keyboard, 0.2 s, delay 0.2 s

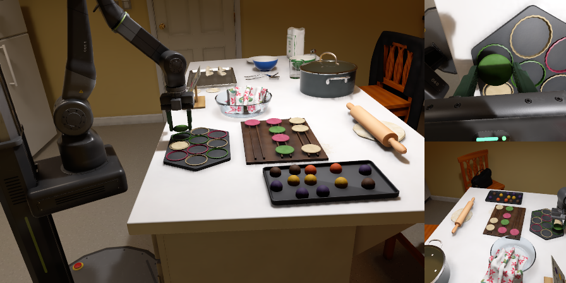R -145 451 1109, 0 100 0, 100 0 -3, 55. Base. Camera 503, -3 42 91, 100 7 0

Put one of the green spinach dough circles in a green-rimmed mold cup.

> a1 f12 x1
